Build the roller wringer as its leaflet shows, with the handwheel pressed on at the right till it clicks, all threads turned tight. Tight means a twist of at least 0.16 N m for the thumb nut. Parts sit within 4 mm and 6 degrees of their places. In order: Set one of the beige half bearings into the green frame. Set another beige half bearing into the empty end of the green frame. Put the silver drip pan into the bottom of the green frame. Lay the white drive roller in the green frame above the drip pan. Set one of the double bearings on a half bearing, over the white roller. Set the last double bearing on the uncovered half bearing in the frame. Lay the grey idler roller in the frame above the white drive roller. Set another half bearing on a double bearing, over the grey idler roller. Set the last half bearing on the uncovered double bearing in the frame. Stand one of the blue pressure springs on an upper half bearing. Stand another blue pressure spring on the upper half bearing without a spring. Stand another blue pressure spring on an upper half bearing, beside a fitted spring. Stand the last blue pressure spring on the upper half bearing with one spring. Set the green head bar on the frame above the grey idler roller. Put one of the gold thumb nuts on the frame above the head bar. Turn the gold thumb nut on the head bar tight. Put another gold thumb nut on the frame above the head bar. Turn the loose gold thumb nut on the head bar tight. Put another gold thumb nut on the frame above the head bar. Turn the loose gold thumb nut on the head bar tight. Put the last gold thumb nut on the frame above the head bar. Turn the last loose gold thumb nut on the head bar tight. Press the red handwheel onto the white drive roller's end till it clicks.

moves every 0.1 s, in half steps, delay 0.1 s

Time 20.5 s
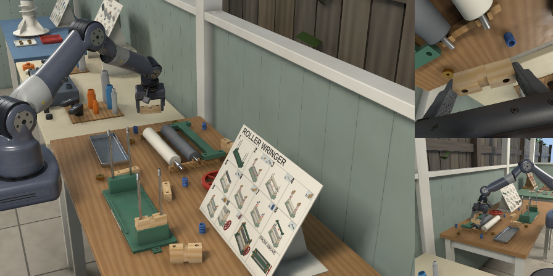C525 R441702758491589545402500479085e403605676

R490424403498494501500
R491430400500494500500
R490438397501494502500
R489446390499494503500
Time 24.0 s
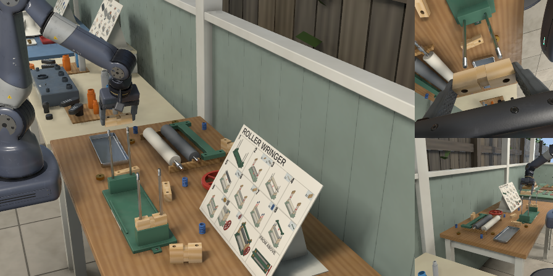C525 R429670640483589541408500461085e373567616

R499516498
R499516498
R499524498
R497536499
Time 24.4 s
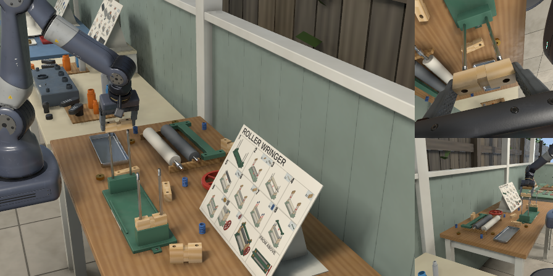C525 R429674640483589541408500461085e376568616

R499550498
R500560500
R500564500
R499562498
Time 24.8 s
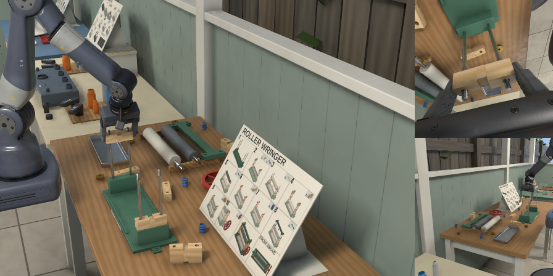C525 R429686640483589541408500461085e387571616

R497562499
R497564499
R499564498
R499562498
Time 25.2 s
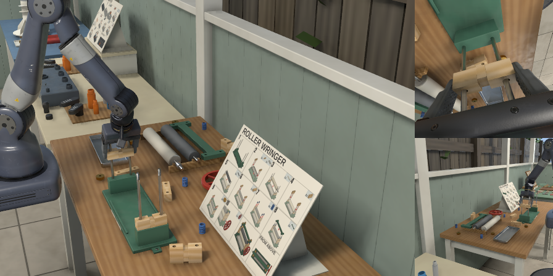C525 R429701640483589542408500461085e399576616

R497556499
R497550499
R497538499
R497524499
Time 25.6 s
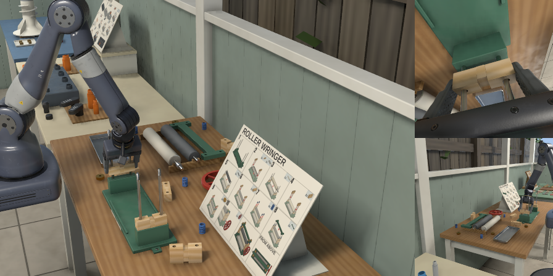C525 R429713640483589542408501461085e410583616

R497512499
hold
hold
R497500499498500501515
